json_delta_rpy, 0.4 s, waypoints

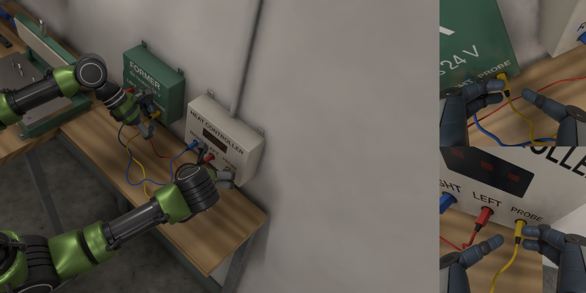R 656 -300 122, 80 0 -61, 26 -90 35, 25, tips 0 -22 130, 12 21 130, -12 21 130. L 653 -47 122, 67 -10 -73, -43 -86 -28, 24, tips 0 21 129, 12 -19 130, -12 -21 130. Base. Camera 135 -649 961, 53 37 -76, 68 -72 12

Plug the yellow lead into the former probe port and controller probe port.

{"right": {"position": {"x": -8.9, "y": -0.2, "z": 6.7}, "rotation": {"roll": 0.0, "pitch": -0.5, "yaw": 0.0}, "grip": 0.22, "thumb": {"thumb_x": 0.0, "thumb_y": -1.3, "thumb_z": 0.1}, "index": {"index_x": 0.0, "index_y": 1.3, "index_z": 0.4}, "middle": {"middle_x": 0.0, "middle_y": 1.0, "middle_z": 0.0}}, "left": {"position": {"x": -8.5, "y": -0.3, "z": 6.6}, "rotation": {"roll": 0.0, "pitch": -0.5, "yaw": 0.0}, "grip": 0.21, "thumb": {"thumb_x": 0.0, "thumb_y": 1.4, "thumb_z": 0.2}, "index": {"index_x": 0.0, "index_y": -2.0, "index_z": 0.9}, "middle": {"middle_x": 0.0, "middle_y": -1.0, "middle_z": 0.0}}, "base": {"forward": 0.1, "left": 0.0, "turn_left": 0.0}}
